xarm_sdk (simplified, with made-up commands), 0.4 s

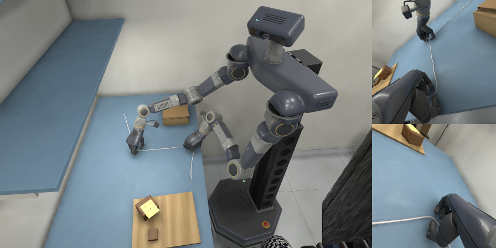R 657 -159 -4, 0 0 -100, 68 74 0, 10, tips 18 30 107, 18 65 107, 6 44 74, -10 40 65, -22 39 56. L 353 -98 -4, 0 0 -100, -100 -7 0, 9, tips 18 -30 107, 17 -66 107, 6 -43 73, -10 -41 64, -22 -40 57. Base. Camera 576 809 1026, -15 -73 -67, -97 23 -3
right.set_servo_cartesian([656.9, -159.1, -4.3, 179.9, 0.3, 137.5])
right.set_gripper_position(85)
right.move_thumb(17.5, 29.9, 106.7)
right.move_index(17.5, 65.0, 107.4)
right.move_middle(5.8, 43.8, 74.0)
right.move_ring(-10.2, 39.8, 65.1)
right.move_little(-21.6, 39.4, 56.4)
left.set_servo_cartesian([353.5, -98.4, -4.5, -179.9, 0.1, -85.8])
left.set_gripper_position(82)
left.move_thumb(17.6, -30.2, 106.5)
left.move_index(17.4, -65.9, 107.2)
left.move_middle(6.5, -43.1, 73.3)
left.move_ring(-9.9, -40.5, 64.1)
left.move_little(-21.8, -39.6, 57.1)
base.move(0.0, 0.0, 0.0)

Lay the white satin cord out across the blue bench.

right.set_servo_cartesian([657.1, -159.8, 9.1, 180.0, 0.2, 137.5])
right.set_gripper_position(78)
right.move_thumb(17.7, 32.8, 104.7)
right.move_index(17.7, 62.4, 106.3)
right.move_middle(5.7, 43.8, 73.7)
right.move_ring(-10.3, 40.4, 64.7)
right.move_little(-21.4, 39.6, 58.5)
left.set_servo_cartesian([354.0, -98.0, 9.7, -180.0, 0.2, -85.8])
left.set_gripper_position(47)
left.move_thumb(17.7, -35.4, 104.1)
left.move_index(17.7, -61.8, 105.4)
left.move_middle(6.5, -43.2, 72.1)
left.move_ring(-9.8, -40.0, 63.8)
left.move_little(-21.0, -39.1, 58.9)
base.move(0.1, 0.0, 0.0)
